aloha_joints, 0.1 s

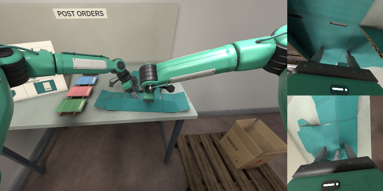R joints 112 18 -111 109 -105 71 6, 592 -15 67, 50 -2 -87, -87 3 -50, 60. L joints 105 26 -119 83 134 -49 125, 662 41 18, -2 -52 -85, 100 -4 0, 74. Torso joints 516. Base. Head 1 41. Camera 137 2 465, 75 1 -66, 2 -100 0
[1.840, 0.449, -2.075, 1.449, 2.343, -0.861, 2.178, 0.67, 1.959, 0.322, -1.943, 1.903, -1.839, 1.248, 0.110, 0.55, 0.516, 0.000, 0.000, 0.000, 0.020, 0.717]

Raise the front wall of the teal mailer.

[1.827, 0.441, -2.081, 1.441, 2.338, -0.860, 2.172, 0.67, 1.986, 0.331, -1.911, 1.959, -1.786, 1.285, 0.132, 0.55, 0.516, 0.000, 0.000, 0.000, 0.020, 0.717]
